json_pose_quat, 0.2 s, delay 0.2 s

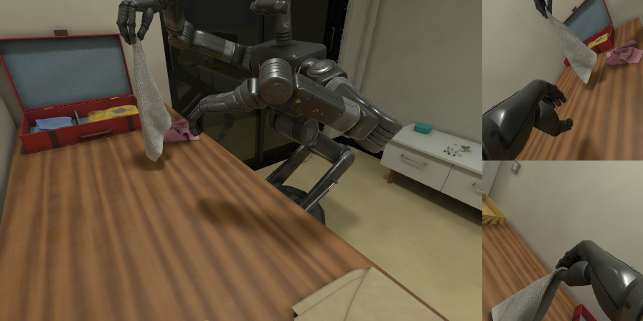R 624 11 392, 39 19 -90, 81 39 43, 0, tips 16 39 125, 22 54 126, 3 49 127, -13 47 121, -28 49 109. L 544 292 193, 21 -27 -94, -58 74 -34, 36, tips 15 -21 124, 21 -72 125, 4 -72 125, -12 -73 122, -27 -75 109. Base. Camera 810 853 471, -47 -73 -51, -84 54 0
{"right": {"position": [0.624, 0.011, 0.392], "rotation": [0.118, 0.518, 0.826, 0.187], "gripper": 0.000, "thumb": [0.016, 0.039, 0.125], "index": [0.022, 0.054, 0.126], "middle": [0.003, 0.049, 0.127], "ring": [-0.013, 0.047, 0.121], "little": [-0.028, 0.049, 0.109]}, "left": {"position": [0.544, 0.292, 0.193], "rotation": [0.057, -0.324, 0.930, -0.165], "gripper": 0.036, "thumb": [0.015, -0.021, 0.124], "index": [0.021, -0.072, 0.125], "middle": [0.004, -0.072, 0.125], "ring": [-0.012, -0.073, 0.122], "little": [-0.027, -0.075, 0.109]}, "base": [0.000, 0.000, 0.000]}

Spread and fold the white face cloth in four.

{"right": {"thumb": [0.017, 0.057, 0.119], "index": [0.021, 0.045, 0.123], "middle": [0.004, 0.043, 0.124]}}
